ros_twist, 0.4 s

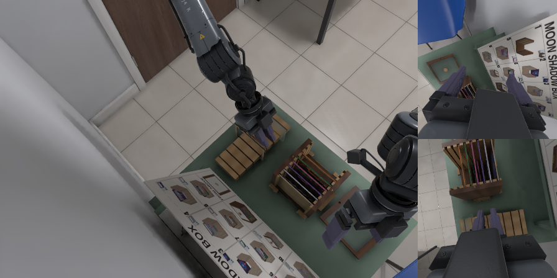R 383 66 146, 0 49 -87, 100 0 0, 16. L 476 362 351, 44 12 -89, 78 -55 31, 94. Base. Camera 668 272 1039, -18 -33 -93, -73 68 -10

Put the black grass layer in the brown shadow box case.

right_twist: {linear: {x: 0.037, y: -0.111, z: -0.064}, angular: {x: 0.00, y: 0.00, z: 0.00}}
right_gripper: {position: 0.016}
left_twist: {linear: {x: 0.000, y: 0.000, z: 0.000}, angular: {x: 0.00, y: 0.00, z: 0.00}}
left_gripper: {position: 0.094}
cmd_vel: {linear: {x: 0.000, y: 0.000}, angular: {z: 0.000}}
